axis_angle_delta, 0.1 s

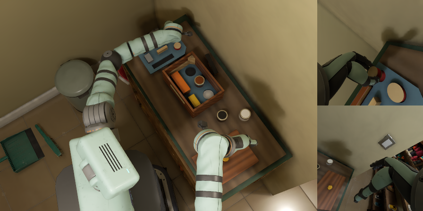R 476 -2 470, 0 0 -100, 100 0 0, 81, tips 13 -10 103, 18 89 104, 3 90 105. L 414 670 65, 0 0 -100, 5 -100 0, 27, tips 13 -18 104, 18 -58 105, 4 -58 105. Base. Camera 273 -203 1615, 0 33 -95, 97 -24 -8

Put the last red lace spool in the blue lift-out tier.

right position: -0.1 0.0 0.0; rotation: 0.56 -0.82 -0.05 0.1
left position: -0.1 0.1 -1.5; rotation: -0.21 0.98 -0.02 0.6; gripper: 1.2; thumb: 0.1 -1.8 -0.5; index: -0.1 1.1 -0.2; middle: 0.0 0.7 -0.2
base: 0.0 0.0 0.0
